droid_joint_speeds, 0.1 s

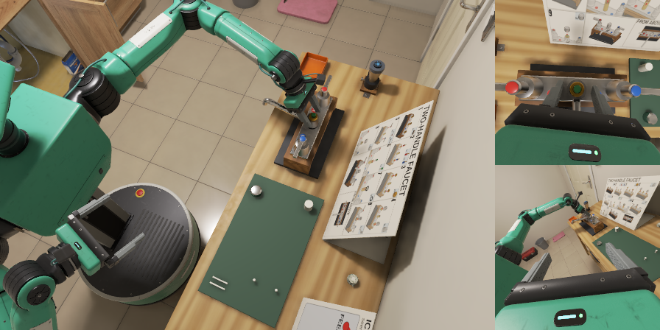R joints 62 39 -24 141 -92 70 34, 389 -53 1180, 27 90 -35, 91 -36 -23, 110. L joints 99 75 -101 95 -95 57 14, 657 514 936, 51 -7 -85, -13 -99 0, 56. Torso joints 557. Base. Camera 798 -145 1937, -24 38 -90, 91 40 -7

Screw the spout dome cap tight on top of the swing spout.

[0.00, 0.00, 0.00, 0.00, 0.00, 0.00, 0.00, 0.00, 0.23, -0.07, 0.17, 0.14, -0.06, 0.50, 0.37, 0.49, -0.001, 0.000, 0.000, 0.00]
